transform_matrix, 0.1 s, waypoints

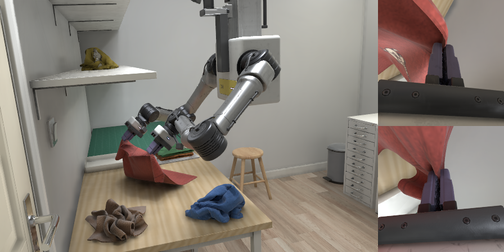R 547 -208 205, 75 3 -66, 62 31 72, 4. L 459 60 205, 75 4 -66, 62 31 72, 3. Base. Camera 601 1295 576, -24 -95 -22, -96 26 -6
right matrix: -0.229 0.624 0.748 0.547 0.950 0.311 0.031 -0.208 -0.214 0.717 -0.663 0.205; gripper: 0.004
left matrix: -0.228 0.621 0.750 0.459 0.951 0.307 0.035 0.060 -0.208 0.722 -0.660 0.205; gripper: 0.003
base: 0.000 0.000 0.000

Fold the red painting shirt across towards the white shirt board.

right matrix: -0.082 0.479 0.874 0.550 0.988 0.155 0.007 -0.225 -0.132 0.864 -0.486 0.251; gripper: 0.003
left matrix: -0.086 0.477 0.874 0.501 0.988 0.152 0.015 0.059 -0.126 0.865 -0.485 0.247
base: 0.000 0.001 0.000
